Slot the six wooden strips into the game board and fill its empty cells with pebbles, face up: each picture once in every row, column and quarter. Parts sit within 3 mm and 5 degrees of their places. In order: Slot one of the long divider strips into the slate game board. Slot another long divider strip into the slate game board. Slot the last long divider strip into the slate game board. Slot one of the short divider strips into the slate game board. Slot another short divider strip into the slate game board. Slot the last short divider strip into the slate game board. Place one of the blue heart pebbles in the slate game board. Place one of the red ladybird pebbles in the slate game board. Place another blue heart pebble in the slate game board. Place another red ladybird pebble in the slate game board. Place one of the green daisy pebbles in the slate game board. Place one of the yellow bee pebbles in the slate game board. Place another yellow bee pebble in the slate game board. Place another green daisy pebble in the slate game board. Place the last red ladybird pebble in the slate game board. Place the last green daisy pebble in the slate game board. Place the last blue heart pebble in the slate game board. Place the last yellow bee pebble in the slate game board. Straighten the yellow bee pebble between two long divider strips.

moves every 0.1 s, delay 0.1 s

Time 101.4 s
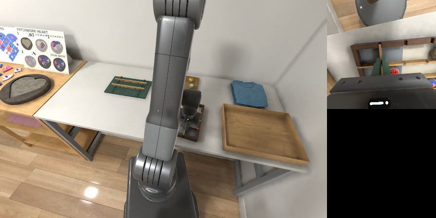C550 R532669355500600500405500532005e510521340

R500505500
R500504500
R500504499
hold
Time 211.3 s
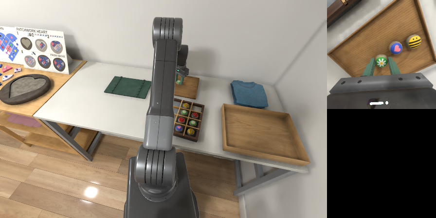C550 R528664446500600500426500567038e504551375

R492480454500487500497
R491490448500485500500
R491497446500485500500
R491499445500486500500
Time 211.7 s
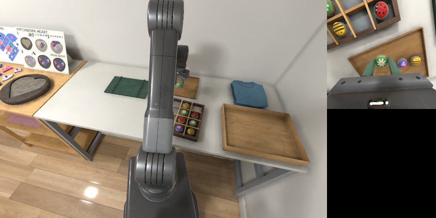C550 R525659429500600501415500553038e503539365

R491501445499486500500
R491502447499486500500
R493506457499490500500
R496510470500495500500
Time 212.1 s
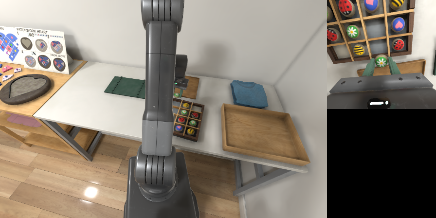C550 R522660407500600500406500535038e501529354

R498509484
R499505494
hold
hold
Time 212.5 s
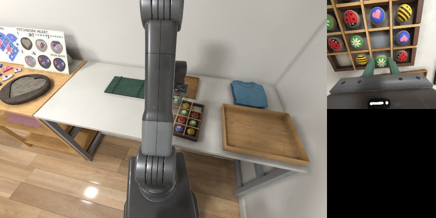C550 R521663401500600500405500532038e501528353

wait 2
R500505499
R500509499
R500509499
R499505499500500500510
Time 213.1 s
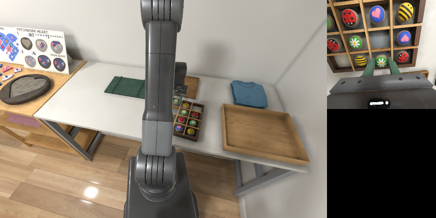C550 R521666401500600500405500533038e501530355

R499502499500500500504
hold
R500499499500500500497
hold
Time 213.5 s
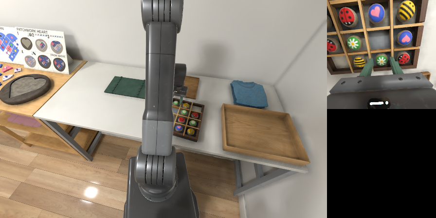C550 R521667401500600500405500533046e501530355

hold
hold
hold
hold
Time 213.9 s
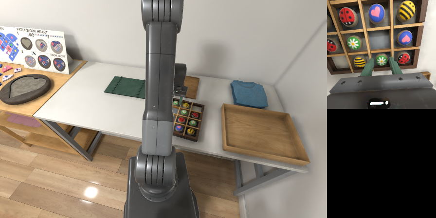C550 R521667401500600500405500533044e501530355

hold
R500490501
R499482505500499500500
R497481521500493500500
R495485538500487500500
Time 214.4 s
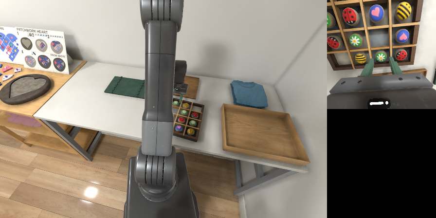C550 R521662403500600500405500531044e501528353

R494491549500484500500
R494496552500483500500
R494499553500482500500
R494500553501483500500
